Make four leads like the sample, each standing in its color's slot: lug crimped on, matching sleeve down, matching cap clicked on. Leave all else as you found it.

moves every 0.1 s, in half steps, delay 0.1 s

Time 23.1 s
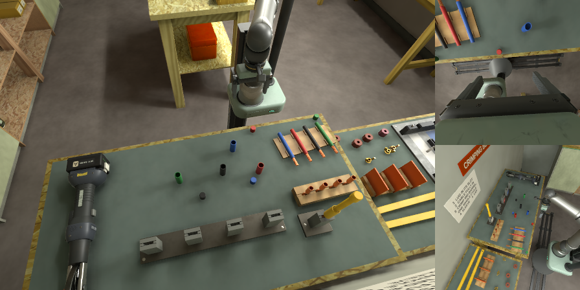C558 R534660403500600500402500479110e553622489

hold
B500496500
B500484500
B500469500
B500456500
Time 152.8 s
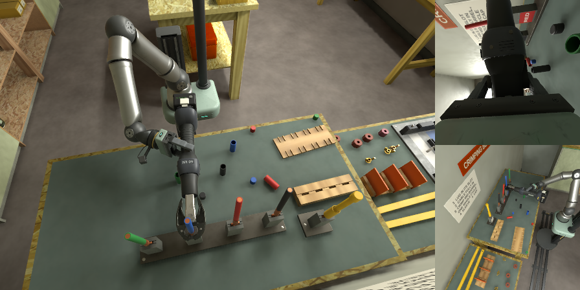C558 R483674345593504463498600506078e417620441

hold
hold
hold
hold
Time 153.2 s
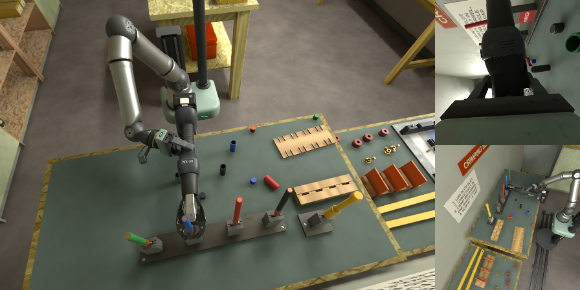C558 R483674345593505463498600506078e417620441

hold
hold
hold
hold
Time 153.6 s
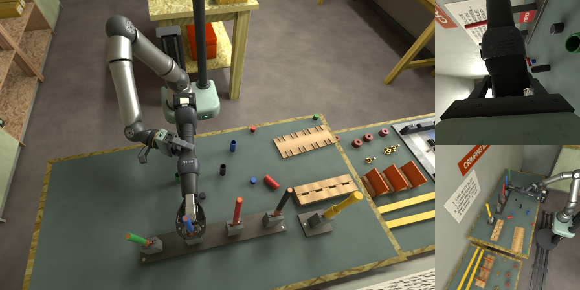C558 R483674345593504463498600506078e417620441

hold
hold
R499490502503500499490
R499490502503500499490
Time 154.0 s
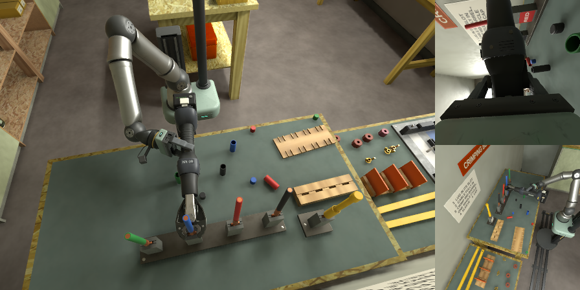C558 R483674345593505463498600507072e417620441

R501490503500500500490
R501490503500500500490
R500490504501500498490
R497490521
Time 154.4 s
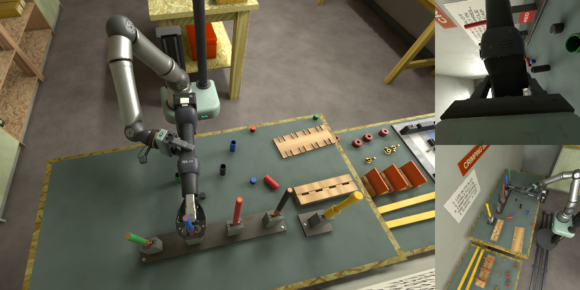C558 R483674345593505463497600506072e417620441

R494490545
R496486562
R499480569
R526482566503494499500
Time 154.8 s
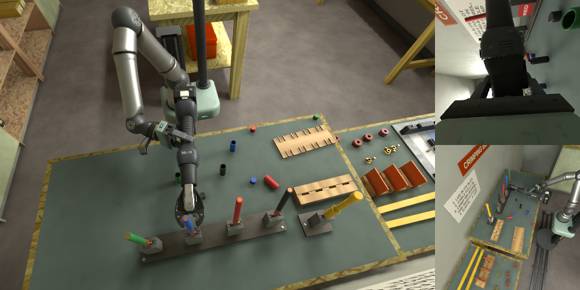C558 R483672358592505462498600506072e425614451

R563490562503488499500
R590496544501486498500
R595496520501486498500
R572494503503488499500
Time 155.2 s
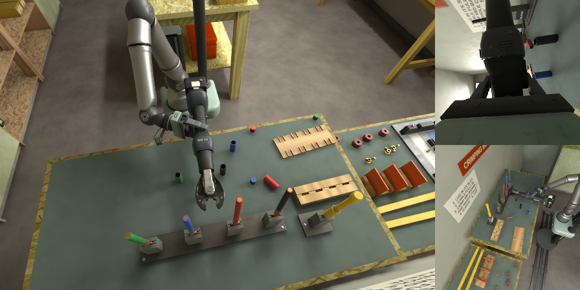C558 R500673366595505469497600506072e434612453

R548492493
R521490492501498498500
R506490497
hold
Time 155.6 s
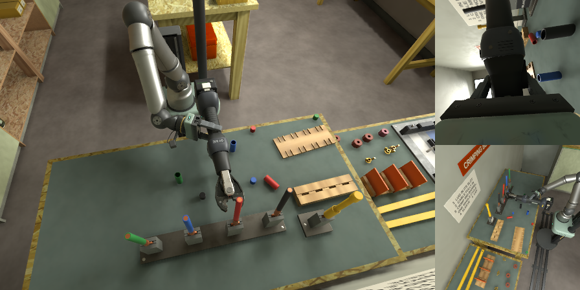C558 R507673365596505473497600506072e432613449

hold
hold
hold
R502490485503500499500
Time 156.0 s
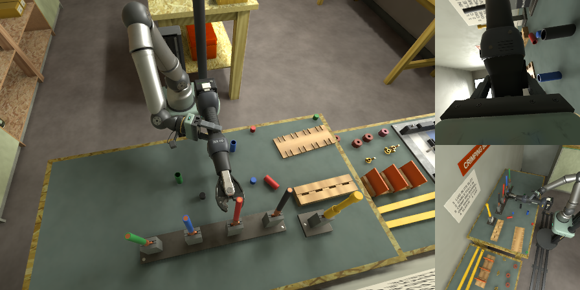C558 R507673364596505473497600506072e432613449

R505490468e467518469
R506490455e463524460
R507488456e474524462
R507488465e488516470
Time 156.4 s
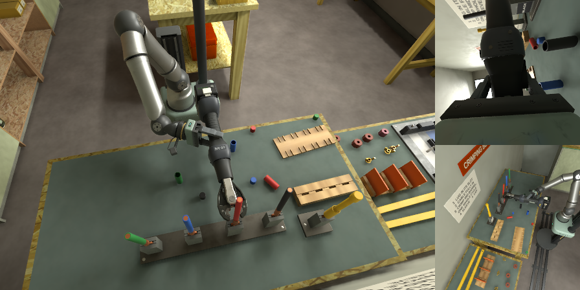C558 R509673355596505473497600507072e424618440

R505490475e496510479
R502488489e501506491
R501496498500500500510e504500498
R501496503500500500505e507498500
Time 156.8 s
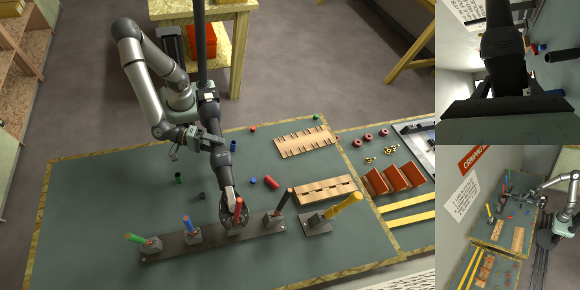C558 R509674351596505473496600507084e423620436

hold
hold
hold
R499490502
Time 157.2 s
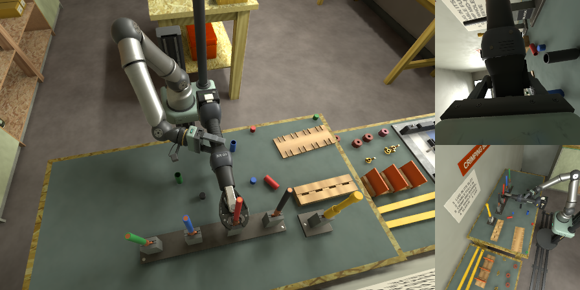C558 R509674351596505473496600507079e423620436

R499490502501500498497
hold
hold
hold
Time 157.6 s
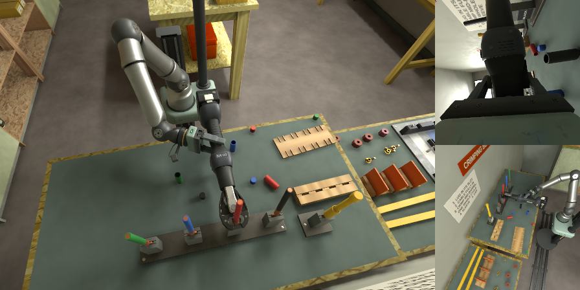C558 R509674351596505473497600506078e423620436

hold
hold
hold
hold
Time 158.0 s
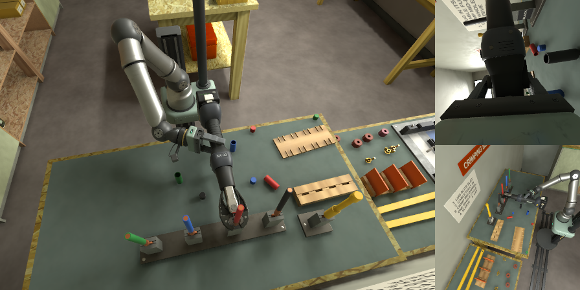C558 R509674351596505473497600506078e423620436

hold
hold
hold
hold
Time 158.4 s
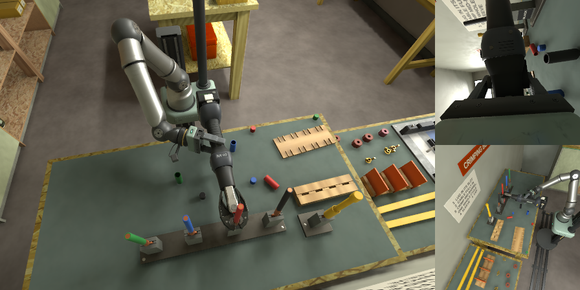C558 R510674351596505473497600506078e423620436

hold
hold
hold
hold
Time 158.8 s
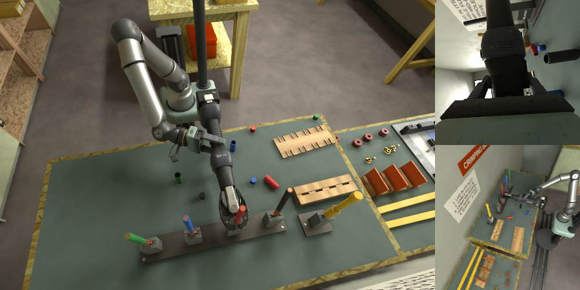C558 R510674351596505473497600506078e423620436

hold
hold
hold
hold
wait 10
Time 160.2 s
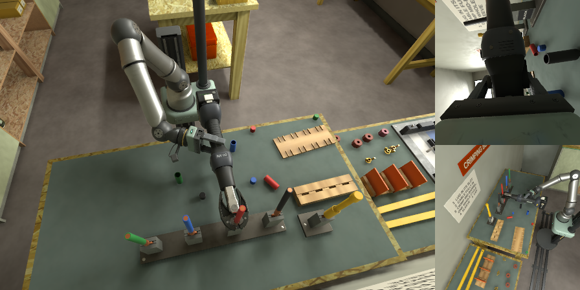C558 R509674351596505473497600506078e423620436

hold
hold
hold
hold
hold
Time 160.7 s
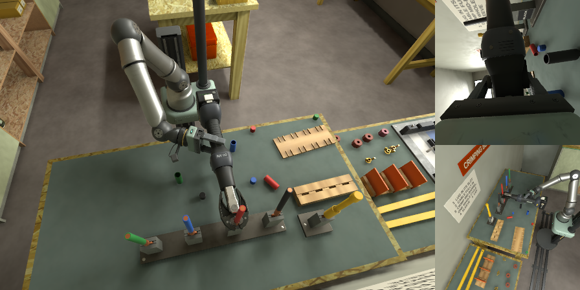C558 R510674351596505473497600506078e423620436

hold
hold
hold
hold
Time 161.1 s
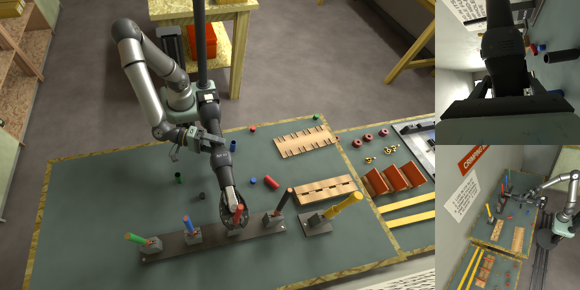C558 R509674351596505473497600506078e423620436

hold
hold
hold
R499490502503500499490
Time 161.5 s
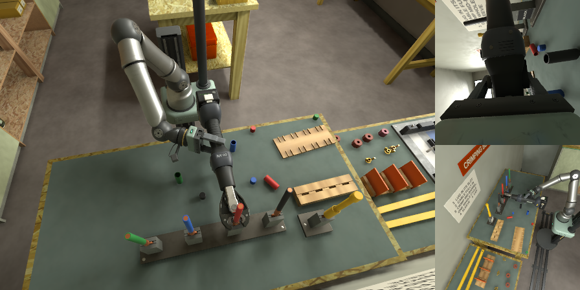C558 R509674351596505473497600506078e423620436

R499490502503500499490
R498488503501500498490
R498490503500500500490
R500490504500500500490
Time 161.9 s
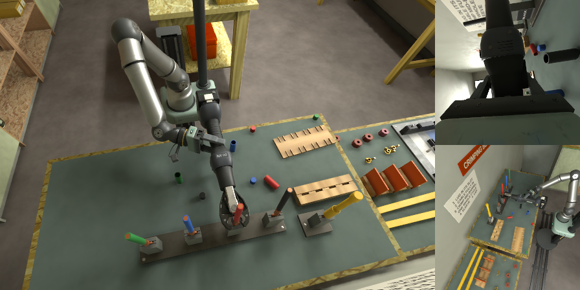C558 R509674351596505473497600507072e423620436

R495490520
R491488543
R488488560
R490480564
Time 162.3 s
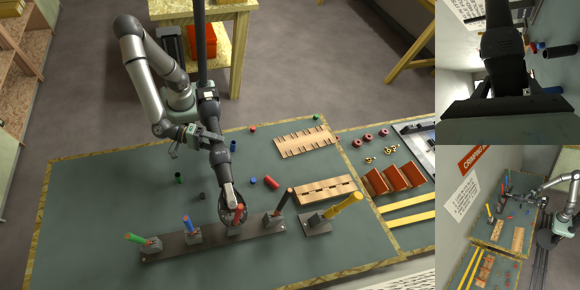C558 R508674357596505472496600506072e427616444

R504482560503492499500
R524488554503486499500
R553494529501480498500
R572494503501476498500
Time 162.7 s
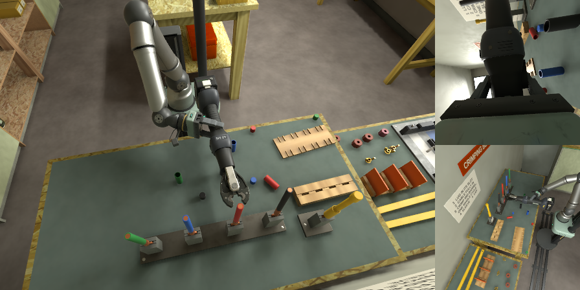C558 R513673370598506481495600506072e432613448

R563494491503478499500
R541492489503488499500
R519490495
R504490500501500498500
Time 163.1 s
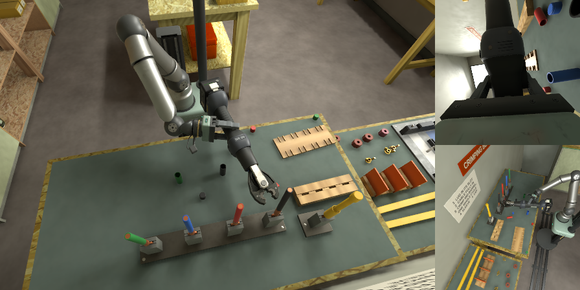C558 R524673368600505493495600506072e428618436

hold
R497490501
hold
hold
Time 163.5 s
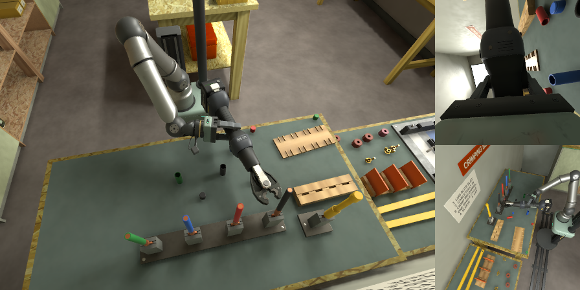C558 R524673367600505493495600506072e427619436

hold
hold
R505490487
R513488470
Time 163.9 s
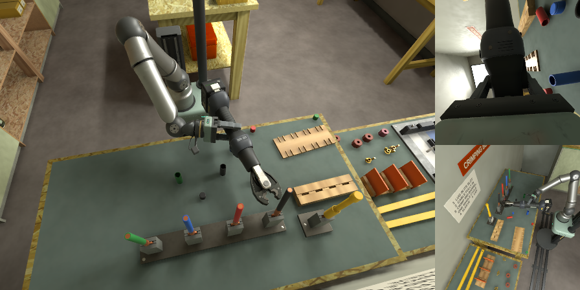C558 R525673367600505494495600506072e427619434

R518490457503502499500
R516490456
R513490466
R509490477
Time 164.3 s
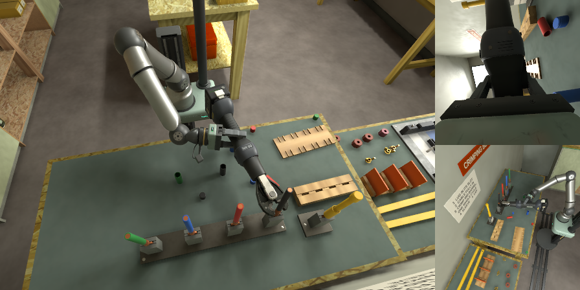C558 R529674357600505493495600507072e426624426

R504488489
R501494498500500500510
R499496502500500500504
hold
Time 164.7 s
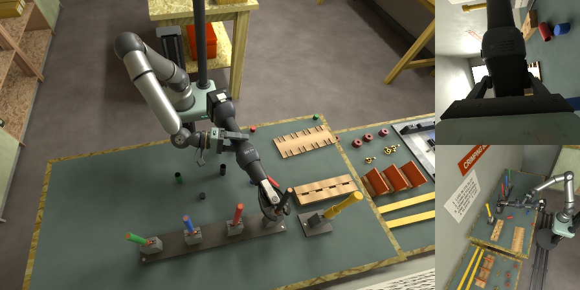C558 R530675355600506493495600506084e426625424

hold
hold
hold
hold
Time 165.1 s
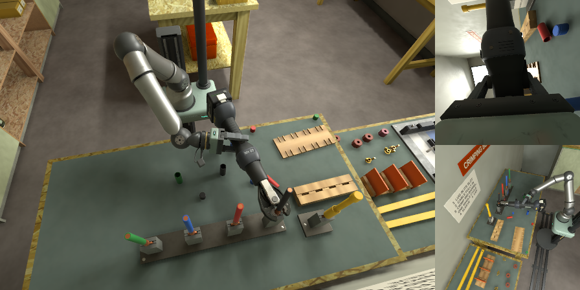C558 R530674355600505493495600506078e426625424

hold
hold
hold
hold
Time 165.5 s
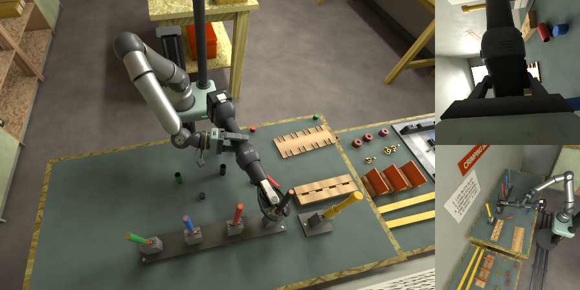C558 R530674355600505493495600506078e426625424

hold
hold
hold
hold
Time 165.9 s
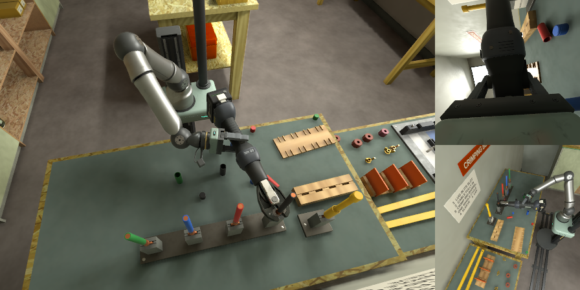C558 R530674355600505493495600506078e426625424

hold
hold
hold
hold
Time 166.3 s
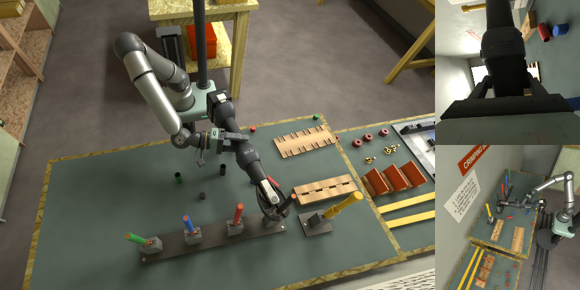C558 R530674355600505493495600506078e426625424

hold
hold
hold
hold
